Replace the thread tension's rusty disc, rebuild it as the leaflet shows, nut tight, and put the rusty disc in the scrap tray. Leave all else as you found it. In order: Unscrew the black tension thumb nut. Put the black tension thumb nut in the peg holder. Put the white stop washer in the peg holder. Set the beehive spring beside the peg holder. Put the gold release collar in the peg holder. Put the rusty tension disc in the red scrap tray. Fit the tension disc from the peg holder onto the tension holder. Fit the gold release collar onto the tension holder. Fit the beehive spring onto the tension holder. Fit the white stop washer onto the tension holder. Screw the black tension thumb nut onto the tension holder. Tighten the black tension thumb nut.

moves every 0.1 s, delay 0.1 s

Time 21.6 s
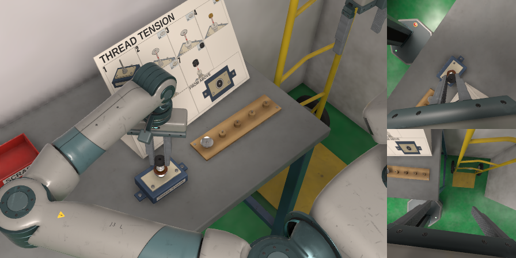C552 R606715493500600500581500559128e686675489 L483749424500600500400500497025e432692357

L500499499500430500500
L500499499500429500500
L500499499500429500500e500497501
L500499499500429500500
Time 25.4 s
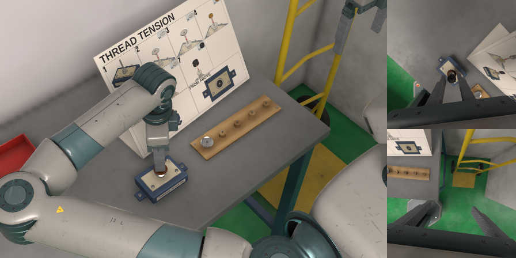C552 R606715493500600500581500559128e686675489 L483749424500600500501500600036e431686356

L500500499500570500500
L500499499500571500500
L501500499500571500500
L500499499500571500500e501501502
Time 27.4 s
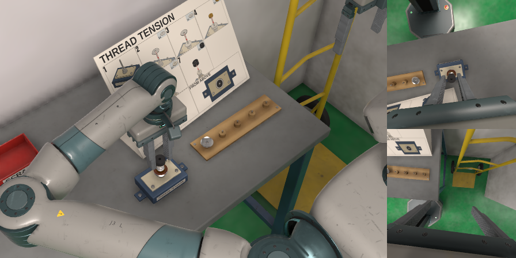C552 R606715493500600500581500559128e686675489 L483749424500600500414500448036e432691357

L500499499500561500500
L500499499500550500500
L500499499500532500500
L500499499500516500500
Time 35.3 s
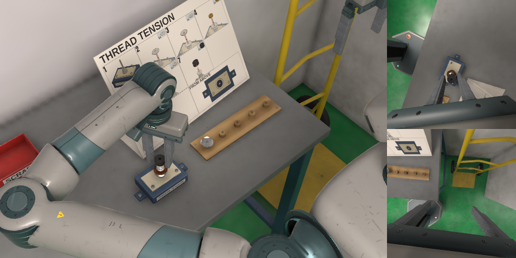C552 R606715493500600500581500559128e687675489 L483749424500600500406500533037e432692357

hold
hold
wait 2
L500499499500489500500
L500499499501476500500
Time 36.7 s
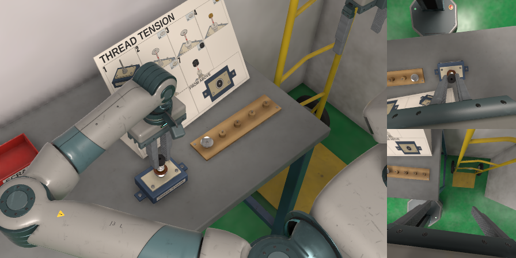C552 R606715493500600500581500559128e686675489 L483749424500600500433500426025e432691357

L499499499501433500500
L499499499500433500500
L499499499500433500500
L499499499500433501500e500497501
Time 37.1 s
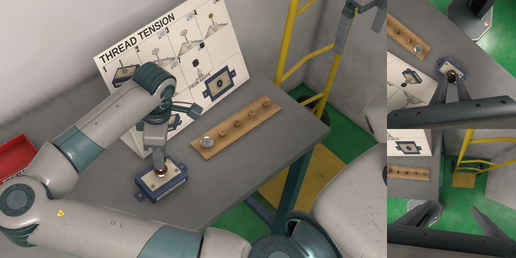C552 R606715493500600500581500559128e686675489 L483749424500600500514500401025e431690357

L499499499500433501500
L499499498500433501500
L499499498500433500500e501496501
L500499498500433500500
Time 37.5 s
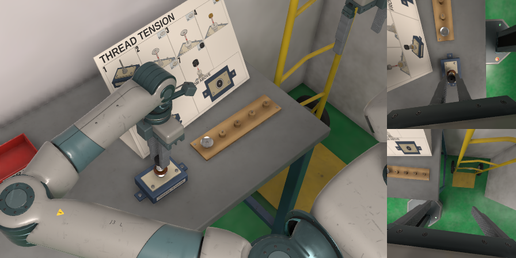C552 R606715493500600500581500558128e687675489 L483749424500600500574500433025e431689357

R500499498 L500499498500433501500
L500499498500435500500
L500499498500444500500
L500499498500457500500e500497500
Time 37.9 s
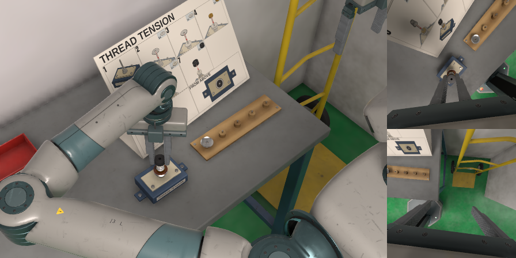C552 R606715493500600500581500559128e687675489 L483749424500600500599500514025e431688357

L500497498500474500500
L500496498
L500495498500496500500
hold
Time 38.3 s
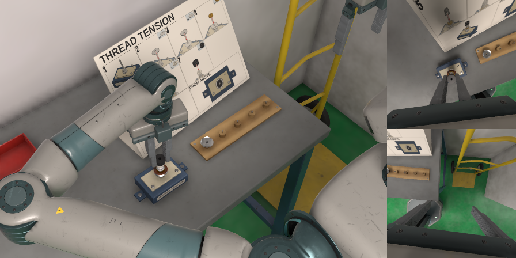C552 R606715493500600500581500559128e687675489 L483748424500600500591500543025e431687357

L500498499
hold
hold
L502493501500499500500
L506487504500498500500
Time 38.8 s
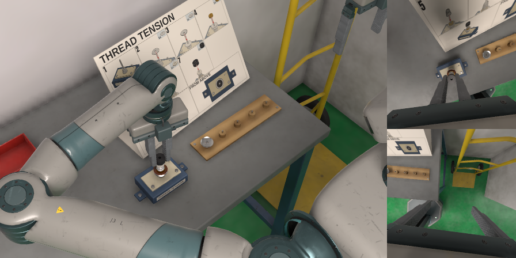C552 R606715493500600500581500559128e687675489 L483747424500600500590500543025e431687357

L517486513500497500500
L528491523500496500500
L541498534500495500500
L548503540500495500500
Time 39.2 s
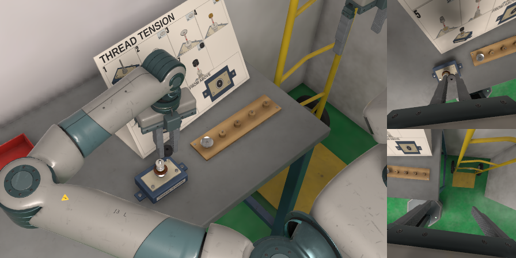C552 R606715493500600500581500559128e687675489 L489744429500600500588501547025e434684363

L552507544501495500500e531501562
L553508544501495500500e535502561
L553509544501495499500e538503558
L553509544501495499500e542503556
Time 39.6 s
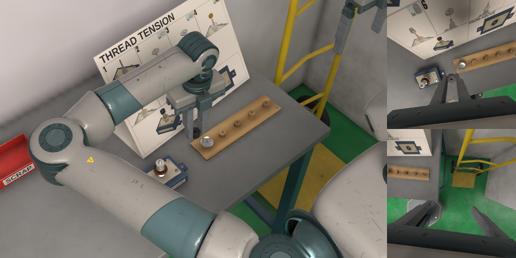C552 R607715493500600500581500558128e687674489 L509747446499600499585501553025e447684389

L553509544501495499500e543505552
L553508545501495500500
L553508545502495500500
L553509544502495500500
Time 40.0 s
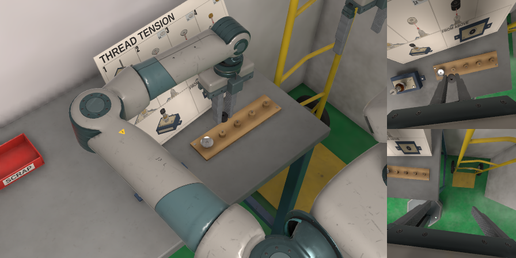C552 R606715493500600500581500559128e686675489 L524749460500600499582501557025e458685403

L553509544502495500500
L552509544501495500500
L551511543501496500500
L547514540501497500500e555508530
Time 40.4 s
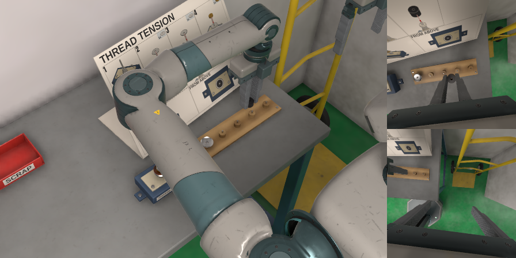C552 R607715493500600500581500558128e686675489 L545753477500600499578501562025e481688421

L536518531502498500500e544509522
L524521520
L511520510
L503515504
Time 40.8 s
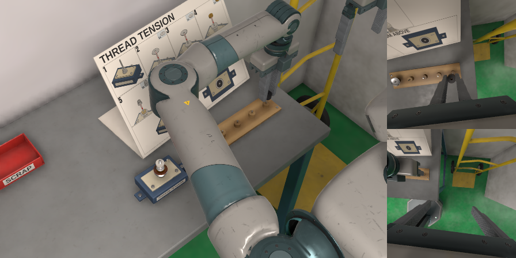C552 R607715493500600500581500559128e686675489 L555759485499600499577501564025e493690426

L500508500
hold
hold
L500500499
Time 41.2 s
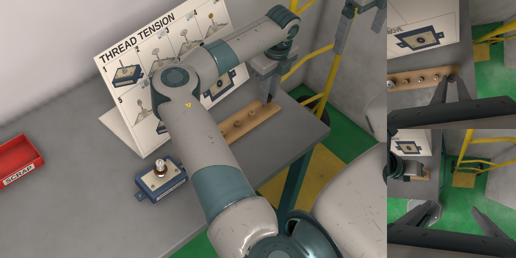C552 R606715493500600500581500559128e686675489 L555762486500600500577500564025e494693427

hold
hold
L500501499
L500503498
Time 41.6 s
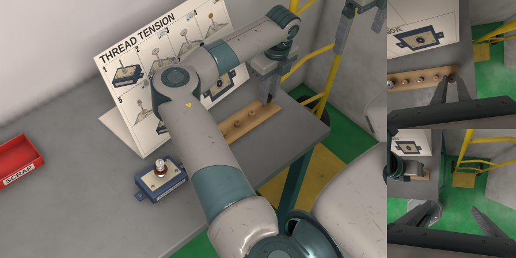C552 R606715493500600500581500558128e686675489 L555763486500600500577500564025e494693427

L500505498
L500505499
L499505499
L499505499
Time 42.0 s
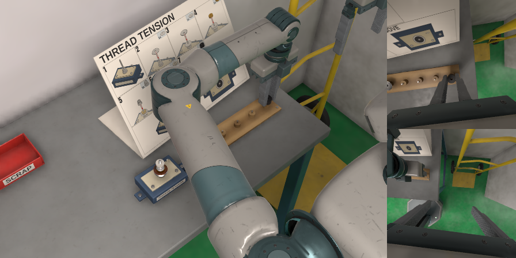C552 R606715493500600500581500558128e686675489 L555765486500600500577500564025e494694427

L499505499
L500504499500500500515
hold
hold
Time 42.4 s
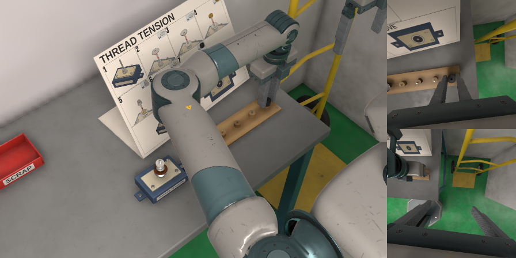C552 R606715493500600500581500559128e686675489 L555767486500600500577500564039e494695427

hold
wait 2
L500491498
L499483498
L494475494
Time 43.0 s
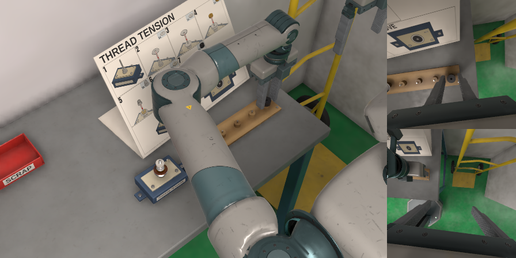C552 R606715493500600500581500559128e686675489 L555766486500600500577500564040e494695427

L487474488
L476476478
L465480468e460489480
L456483461e452489474
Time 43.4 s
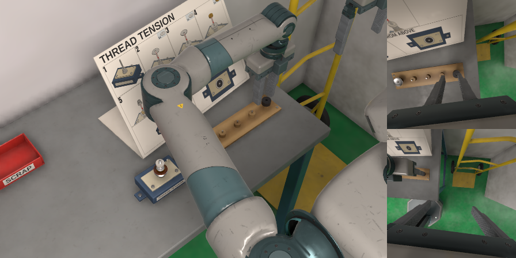C552 R607715493500600500581500559128e686675489 L550758482500600500577500564040e489691425

L452485457500500500495e446490467
Re500501500 L450487456e447493465
L450487455e449494461
L450488455e453495460
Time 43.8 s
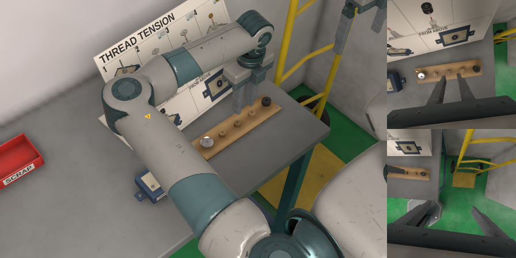C552 R606715493500600500581500559128e686674489 L534753468500600501577499564035e471687414

L450486455
L450487455
L450487455
L449487455
